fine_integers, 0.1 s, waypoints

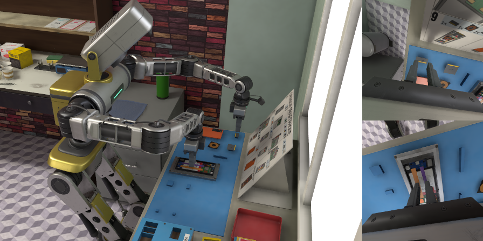R 403 10 36, 0 0 -100, -1 100 0, 14. L 544 286 54, 0 0 -100, 1 -100 0, 23. Base. Camera 658 -1200 994, -21 82 -53, 97 26 2
40281,985,3589,-94,31415,-45,1390,54424,28644,5415,-31403,-165,18,2289,0,0,0

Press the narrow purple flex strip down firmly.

40288,952,4215,-231,31399,-41,1390,54354,28586,5506,-31383,57,7,2289,-24,-4,-2
